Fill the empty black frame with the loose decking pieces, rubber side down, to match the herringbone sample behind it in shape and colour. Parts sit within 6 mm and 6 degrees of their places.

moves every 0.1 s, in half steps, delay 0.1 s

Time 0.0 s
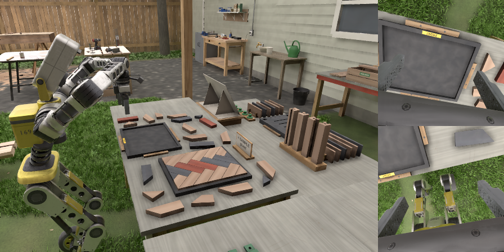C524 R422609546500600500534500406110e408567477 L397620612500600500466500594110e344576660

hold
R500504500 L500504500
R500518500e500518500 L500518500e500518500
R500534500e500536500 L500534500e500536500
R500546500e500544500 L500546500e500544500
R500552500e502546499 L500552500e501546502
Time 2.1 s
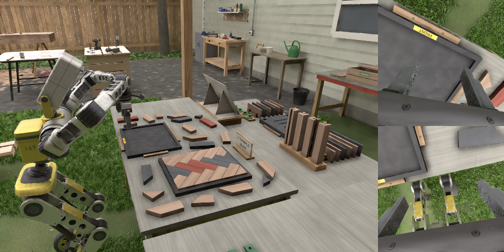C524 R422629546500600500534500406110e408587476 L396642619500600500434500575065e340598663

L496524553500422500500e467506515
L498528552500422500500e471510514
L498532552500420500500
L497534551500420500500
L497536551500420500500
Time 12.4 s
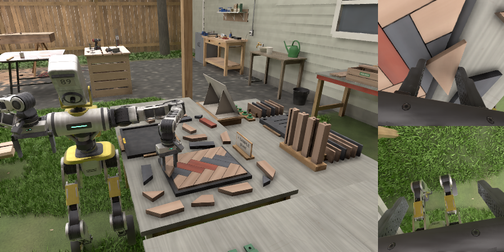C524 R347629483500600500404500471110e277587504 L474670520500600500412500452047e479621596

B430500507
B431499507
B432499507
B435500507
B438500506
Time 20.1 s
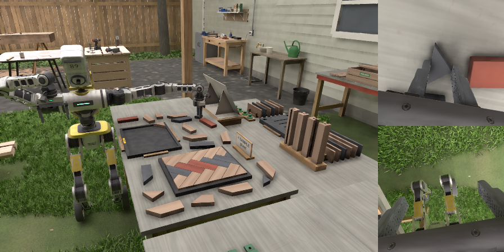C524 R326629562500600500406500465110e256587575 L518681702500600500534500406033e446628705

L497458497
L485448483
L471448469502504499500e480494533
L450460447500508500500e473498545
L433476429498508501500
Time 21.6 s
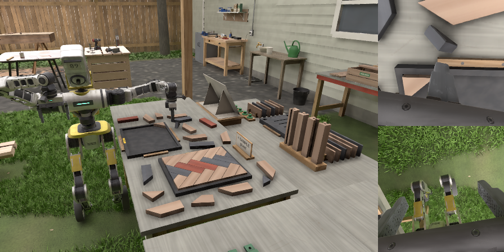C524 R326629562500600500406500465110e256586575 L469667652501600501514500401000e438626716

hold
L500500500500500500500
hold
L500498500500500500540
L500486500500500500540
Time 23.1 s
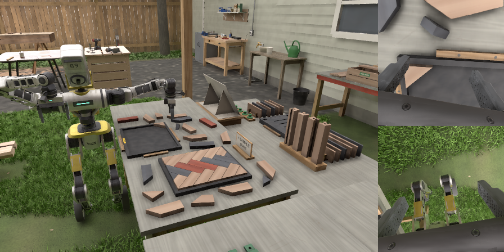C524 R326629562500600500406500465110e256586575 L470660653500600500525500403095e439623715

L516520514500432500500e490486509
L519526516500424500460e492494508
L521530517500424500477e494498508
L521530517499422498500
L519528517499424498500
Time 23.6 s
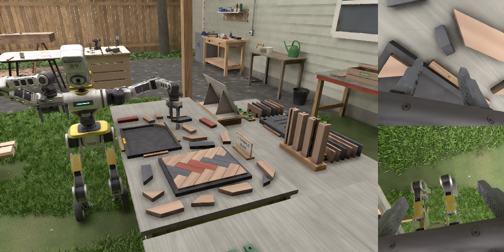C524 R326629562500600500406500465110e256586575 L475667657500600500582500442039e436620717

L517526516500430500500
L514522513500440500500
L510516508500458500500
L505512505500476500500
L502506501500488500500
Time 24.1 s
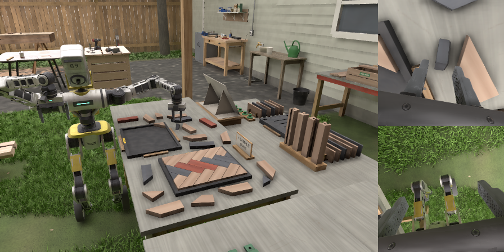C524 R326629562500600500406500465110e256586575 L479673660500600500599500487039e436619718

hold
L500500500
hold
L500504500
L500520500500502500500
L499536498e502508499
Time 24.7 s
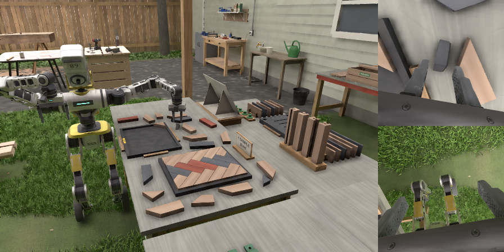C524 R326629562500600500406500465110e256586575 L479675660500600500599500488039e436619718

L499536498e502508499
L499528498e502506499
L500516500e499502502
L500504500499500498462
hold
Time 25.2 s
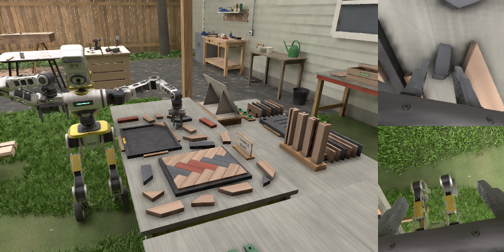C524 R326629562500600500406500465110e256587575 L479681660500600500599500488024e436620718

hold
hold
L500496500
L500476500
L502452499
L502434499
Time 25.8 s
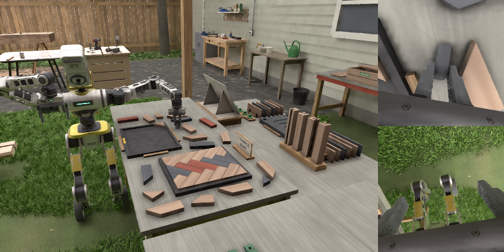C524 R326629562500600500406500465110e256587575 L479677660501600500599499488021e436620718

L497424497501502502500
L487418483501508502500
L473416464500516500500e515490479
L453426434500528500500e520476467
L434444412500538500500e527472453
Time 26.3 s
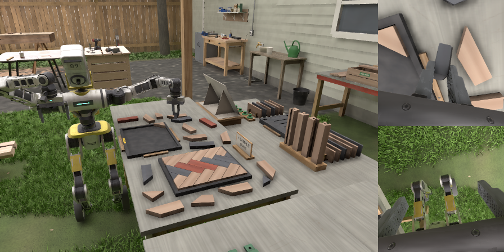C524 R326629562500600500406500465110e256586575 L475656654501600500598499479021e439616713

L431472407500540500500e527480449
L434492412500538500500e529490446
L444500424499534502500e531508446
L456502439499526502500e527514453
L466502451498522501500e515494463
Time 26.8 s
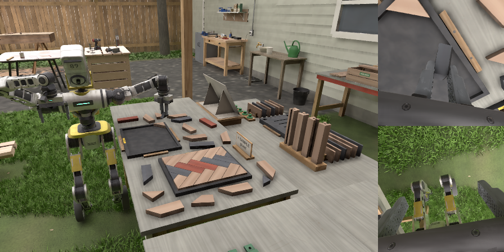C524 R326629562500600500406500465110e256587575 L457650632500600501585500447021e447615699

L467500455498520501500e500458471
L460498447498522501500e487424468
L446498426498532501500e483408445
L433498408498540501500
L427498400498544501500
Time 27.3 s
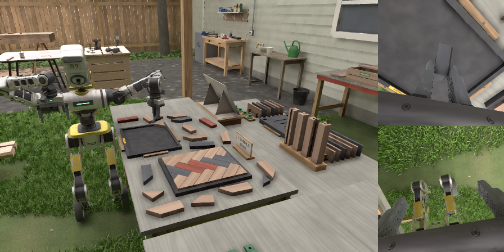C524 R326629562500600500406500465110e256586575 L445650615500600501568500427021e444596684

L426498396498544501500
L424500397498544501500
L426500398496544501500e473474395
L433500408496540501500e487502406
L445498422498534501500e494518419
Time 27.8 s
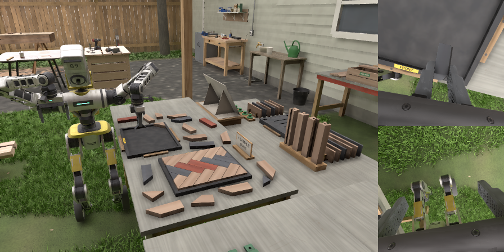C524 R326629562500600500406500465110e256586575 L424650588500600501533501406021e437586655

L462498446498524501500e495516443
L479498468498514501500e497512468
L492498486e501508487
hold
hold
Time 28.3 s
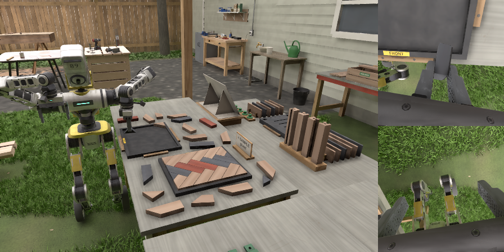C524 R326629562500600500406500465110e256586575 L416650578500600500518500402021e436589647

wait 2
L500500500
R504504501501500498500
R515512502505502495500
R529524507508506490500
R542534511512508484500
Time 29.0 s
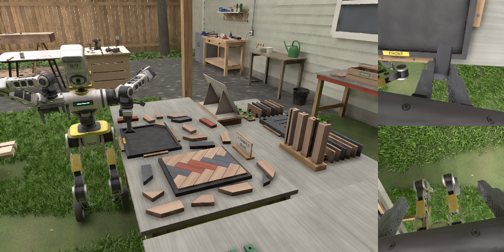C524 R329632562504600503406505467110e257588574 L416650578500600500518500402021e436589647

R554540516517510479500e509536473
R565546519522514473500e510546468
R573550525527518470500e510552468
R580548534535522468500e509560466
R585544539540526466500e509568466
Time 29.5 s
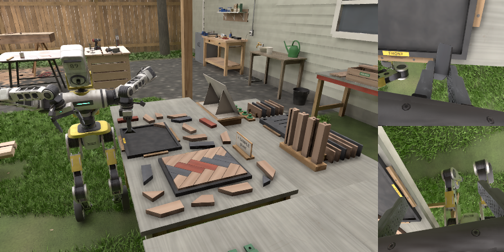C524 R348644569531592523407535486110e260601565 L416650578500600500518500402021e436589647

R588538540546530464500e509572471
R586530541551534465500e508578475
R580520536556538468500e504586478
R574510529560540469500e500590484
R567504519562542470500e497590490
